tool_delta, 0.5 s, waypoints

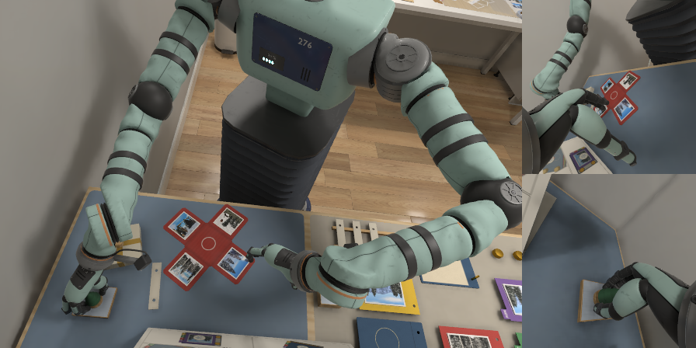R -249 704 176, 0 100 0, -63 0 -78, 25, tips 13 21 104, 18 58 105, 4 59 105. L 107 617 221, 0 100 0, 82 0 -57, 81, tips 13 10 103, 18 -89 104, 3 -89 105. Base. Camera 1528, 10 80 59, 99 -13 0

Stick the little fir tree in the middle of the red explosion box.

R500500488500500500482t500506499i500495499m500496500 L500500500i500500500 B500500500
